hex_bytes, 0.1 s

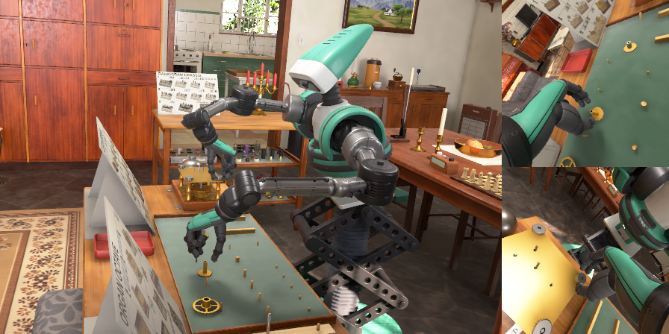R -67 479 1556, 1 100 -1, 81 -1 58, 31, tips 15 24 125, 24 69 126, 7 69 125, -10 41 66, -21 39 60. L -68 532 1075, 0 100 0, 88 0 -47, 30, tips 15 -24 124, 24 -69 125, 6 -69 125, -10 -40 66, -22 -39 60. Base. Camera 595, 2 27 96, 100 -8 0

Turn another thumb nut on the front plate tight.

8008008008098097DFAE6800800800800800800800800800800800800800800800800800800800800800B02800800800800800800800800800800800800800800800800800800
